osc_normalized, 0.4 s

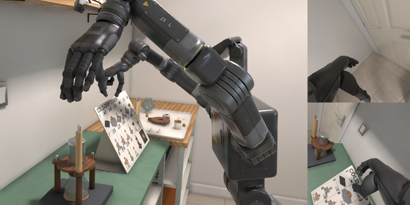R 523 -174 320, 7 3 -100, 94 33 7, 31, tips 15 24 124, 24 70 126, 6 70 125, -10 40 66, -22 39 59. L 519 484 466, 0 0 -100, -47 -88 0, 96, tips 15 12 123, 21 -106 124, 4 -106 125, -13 -107 122, -28 -104 102. Base. Camera 416 1121 597, -5 -97 -23, -100 4 6

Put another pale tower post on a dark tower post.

[0.002, -0.020, -0.006, 0.006, -0.001, 0.000, 0.36, 0.000, 0.000, 0.000, 0.000, 0.000, 0.000, 0.000, 0.000, 0.000, 0.000, 0.000, 0.000, 0.000, 0.000, 0.000, -0.002, -0.019, 0.007, 0.003, 0.000, 0.000, -1.00, 0.000, 0.000, 0.000, 0.000, 0.000, 0.000, 0.000, 0.000, 0.000, 0.000, 0.000, 0.000, 0.000, 0.000, 0.000, -0.101, -0.655, -0.004]
